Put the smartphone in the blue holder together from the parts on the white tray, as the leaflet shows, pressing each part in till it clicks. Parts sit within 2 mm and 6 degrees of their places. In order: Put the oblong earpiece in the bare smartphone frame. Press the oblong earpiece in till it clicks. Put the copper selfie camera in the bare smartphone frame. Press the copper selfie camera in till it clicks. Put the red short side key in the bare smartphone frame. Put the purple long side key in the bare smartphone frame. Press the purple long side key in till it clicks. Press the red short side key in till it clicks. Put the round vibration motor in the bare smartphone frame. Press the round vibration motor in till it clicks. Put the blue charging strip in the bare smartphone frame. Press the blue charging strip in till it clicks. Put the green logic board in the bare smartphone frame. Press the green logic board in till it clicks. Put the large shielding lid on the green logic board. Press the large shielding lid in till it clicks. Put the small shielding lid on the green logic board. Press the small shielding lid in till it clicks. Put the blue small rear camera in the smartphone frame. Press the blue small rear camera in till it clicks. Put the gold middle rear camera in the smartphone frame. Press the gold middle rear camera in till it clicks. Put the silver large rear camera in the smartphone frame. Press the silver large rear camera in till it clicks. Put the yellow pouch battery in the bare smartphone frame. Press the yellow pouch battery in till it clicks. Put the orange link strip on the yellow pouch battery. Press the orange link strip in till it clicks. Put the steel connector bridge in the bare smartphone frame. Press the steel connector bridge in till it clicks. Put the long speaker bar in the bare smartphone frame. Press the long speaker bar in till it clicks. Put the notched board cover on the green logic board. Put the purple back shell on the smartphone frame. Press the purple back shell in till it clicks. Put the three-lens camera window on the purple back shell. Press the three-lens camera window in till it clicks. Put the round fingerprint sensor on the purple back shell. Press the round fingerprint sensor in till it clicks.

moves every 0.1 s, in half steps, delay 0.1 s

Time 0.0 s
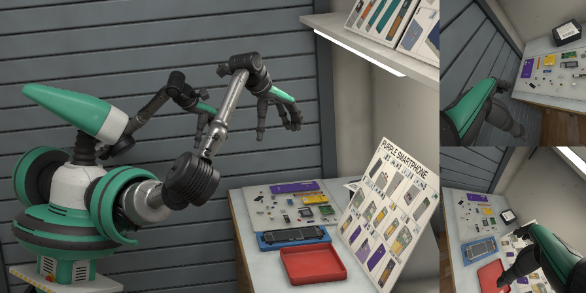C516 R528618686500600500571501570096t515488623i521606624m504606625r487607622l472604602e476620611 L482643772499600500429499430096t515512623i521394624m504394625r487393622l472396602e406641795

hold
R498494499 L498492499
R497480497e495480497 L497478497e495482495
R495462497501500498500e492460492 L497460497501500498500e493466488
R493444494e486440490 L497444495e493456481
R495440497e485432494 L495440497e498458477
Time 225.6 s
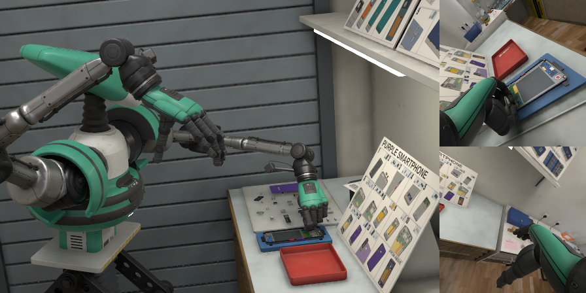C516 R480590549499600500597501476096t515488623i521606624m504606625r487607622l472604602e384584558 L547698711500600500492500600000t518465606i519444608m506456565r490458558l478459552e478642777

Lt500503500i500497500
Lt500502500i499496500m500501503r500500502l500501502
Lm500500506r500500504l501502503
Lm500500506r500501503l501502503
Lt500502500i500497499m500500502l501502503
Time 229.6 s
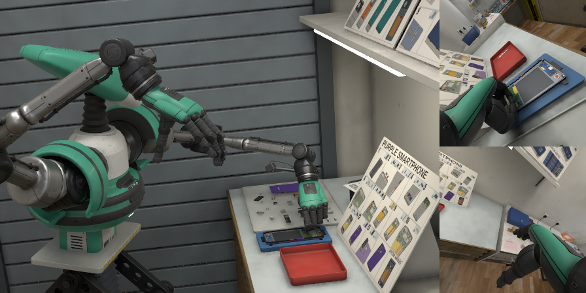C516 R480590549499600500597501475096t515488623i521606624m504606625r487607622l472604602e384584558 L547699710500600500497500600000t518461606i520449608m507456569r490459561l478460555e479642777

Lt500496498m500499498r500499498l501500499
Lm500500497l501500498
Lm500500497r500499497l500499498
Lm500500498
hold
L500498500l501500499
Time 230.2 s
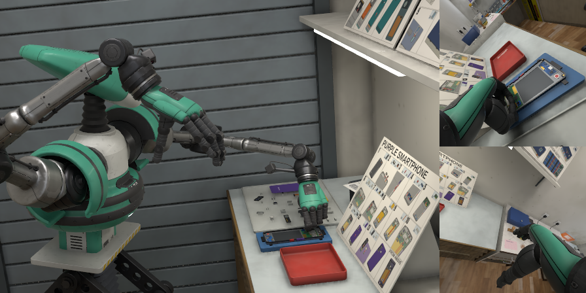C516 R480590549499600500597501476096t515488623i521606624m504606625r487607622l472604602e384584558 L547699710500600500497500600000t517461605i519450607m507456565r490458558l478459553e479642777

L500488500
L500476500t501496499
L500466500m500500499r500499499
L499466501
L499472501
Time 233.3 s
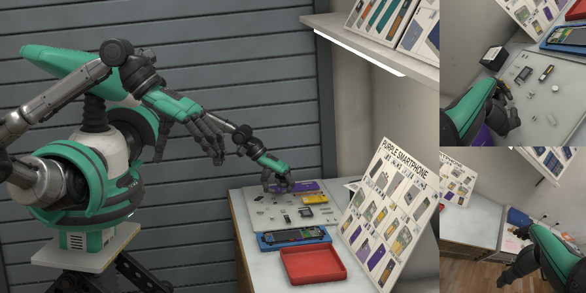C516 R480590549499600500597501476096t515488623i521606624m504606625r487607622l472604602e384584558 L531692771500600500403500524008t517469606i518436608m506456574r490459566l479461559e436604798

L488516543500460500500
L491520530500466500500
L496520516500476500500
L500512506500486500500
hold
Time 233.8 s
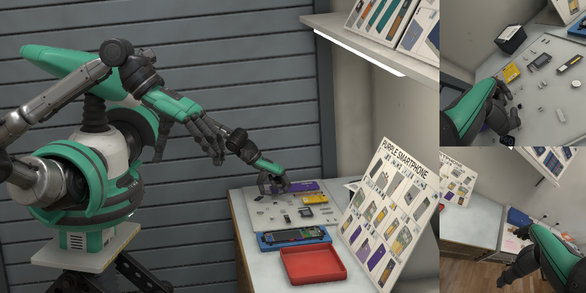C516 R480590549499600500597501476096t515488623i521606624m504606625r487607622l472604602e384584558 L529696779500600500400500496008t517469606i518436608m506456574r490459566l479461559e435602797

hold
hold
L499512499
L499524499
L499528499
L499522499
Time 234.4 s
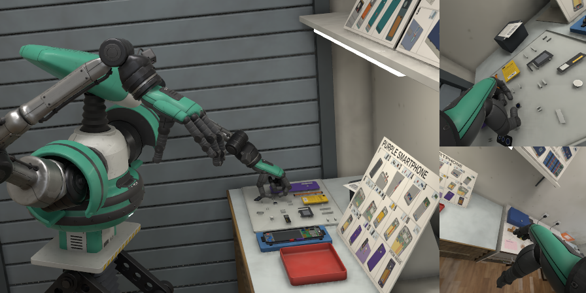C516 R480590549499600500597501475096t515488623i521606624m504606625r487607622l472604602e384584558 L529698779500600500400500495008t517469606i518436608m506456574r490459566l479461559e436604798

L499516499
L499510499
L500506500
hold
hold
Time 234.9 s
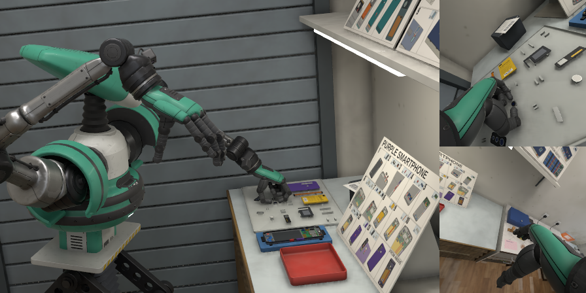C516 R480590549499600500597501476096t515488623i521606624m504606625r487607622l472604602e384584558 L528702779500600500400500495008t517469606i518436608m506456574r490459566l479461559e437606798

hold
Lt500495500i500505500
hold
Li500505500
Li500505500
Lt500501500i500501499
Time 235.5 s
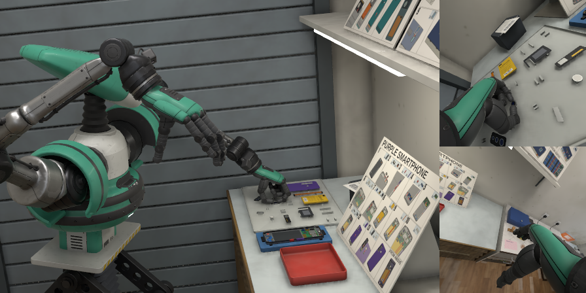C516 R480590549499600500597501475096t515488623i521606624m504606625r487607622l472604602e384584558 L528703779500600500400500495002t517465606i518441608m506456574r490459566l479461559e437606798

Lt501501499i501502498
Lt501499498i501503497m500500497r500500497l500500497
Lt501497498i501505498
L500498500t500497499i500504499m500500497r500500497
L500494500m500500497r500500497l501499498
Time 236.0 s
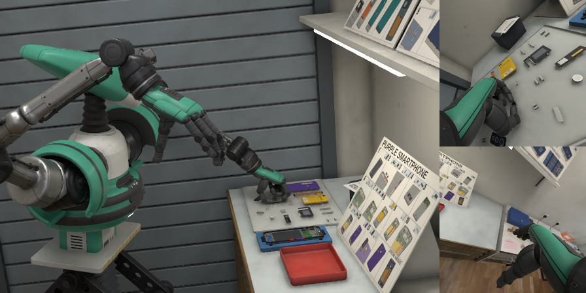C516 R480590549499600500597501476096t515488623i521606624m504606625r487607622l472604602e384584558 L528703779500600500400500495002t518466606i519442607m506456571r490459563l479461557e437606798

L500490500m500500497l501499498
L500486500m500500497r500500497l500499498
L500482500m500500497r500500497l500500498
L500478500
L499480501m500499498r500499498l500499498
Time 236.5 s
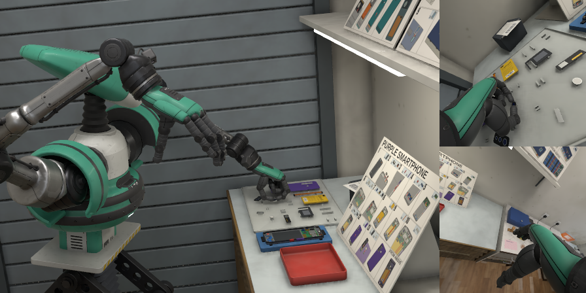C516 R480590549499600500597501475096t515488623i521606624m504606625r487607622l472604602e384584558 L528699779500600500400500495002t518466606i518442608m506456566r490459559l479460554e436605798

hold
hold
hold
L504480487
L510462468
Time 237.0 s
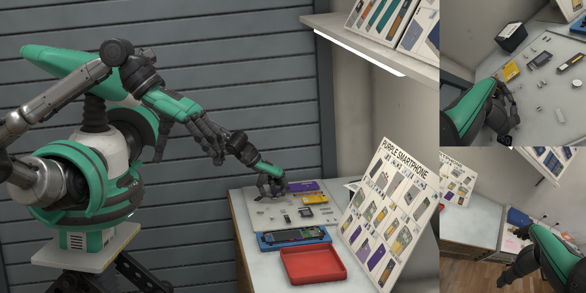C516 R480590549499600500597501476096t515488623i521606624m504606625r487607622l472604602e384584558 L528697779500600500400500495003t518466606i518443608m506455565r490459557l478459552e435603798

L520460440501500501500
L527470417
L532482402
L533488398
L533494398
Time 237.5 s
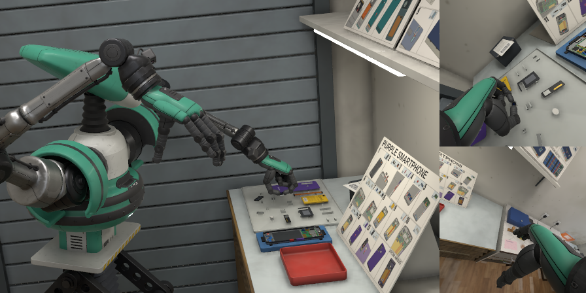C516 R480590549499600500597501475096t515488623i521606624m504606625r487607622l472604602e384584558 L534690761499600500400499495003t518466606i518443608m506455565r490459557l478459552e440607798

L533496398499498499500
L533498398
L533500398
L533502398
L533506398
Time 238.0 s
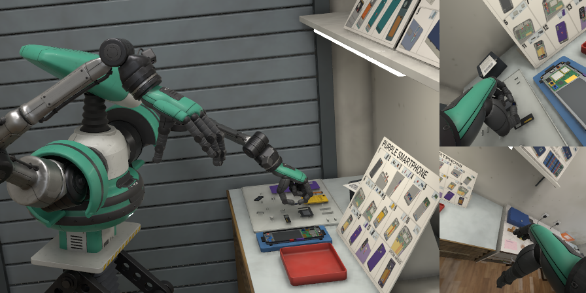C516 R480590549499600500597501475096t515488623i521606624m504606625r487607622l472604602e384584558 L543689734500600500400500494003t518466606i518443608m506455565r490459557l478459552e457625794

L532512405500498500500e573562447
L527518414
L520524437
L511530461
L505520486
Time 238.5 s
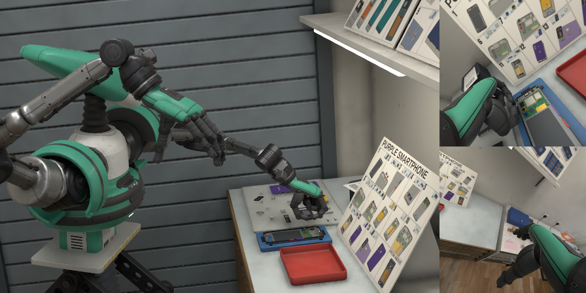C516 R480590549499600500597501476096t515488623i521606624m504606625r487607622l472604602e384584558 L550694714499600500400499493003t518466606i518443608m506455565r490459557l478459552e473640782

L501508496
hold
hold
L500504500
L499508501
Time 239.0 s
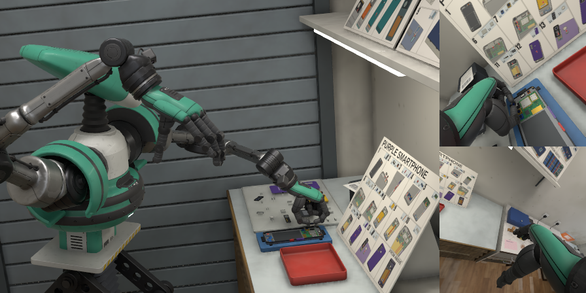C516 R480590549499600500597501475096t515488623i521606624m504606625r487607622l472604602e384584558 L550696712500600500400500493003t518466606i518443608m506455565r490459557l478459552e475642780

L497512500
L497510500499498499500
hold
L500504500
hold
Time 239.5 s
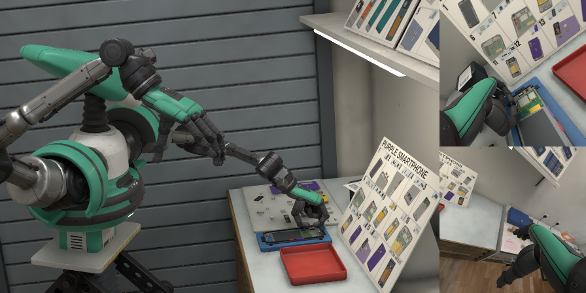C516 R480590549499600500597501475096t515488623i521606624m504606625r487607622l472604602e384584558 L550698712500600499400500492003t518466606i518443608m506455565r490459557l478459552e474643780

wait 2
Lr500499500
Lt500499500i500501500
Lt500501500i500499500r500501500
Lt500502500i500498500r500501500
Lt500503500i500497500
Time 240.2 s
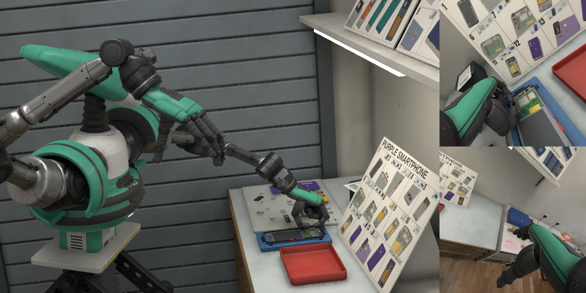C516 R480590549499600500597501476096t515488623i521606624m504606625r487607622l472604602e384584558 L550698712500600499400500492003t518467607i518442608m506455565r491458557l478459552e474643780

Lt500501500i500496500m500501504r500500503l500502502
L499498501m500500506r500501504l500502503
L499494501m500500506l500501502
L500488500t500497500i500503500m500500506r499500506l501501506
L501478501t500495500i500505500m500501504
